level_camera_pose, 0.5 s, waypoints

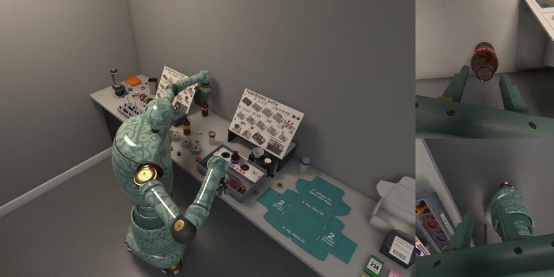R 45 976 713, 0 100 1, -74 0 -67, 38. L -18 1058 1691, 0 100 0, -47 0 88, 50. Base. Camera 2008, 0 65 76, 100 0 0
R511744428500600501426500433038 L495764673500600500453500588050 B500500500

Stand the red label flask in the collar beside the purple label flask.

L495770673500600500453500588050
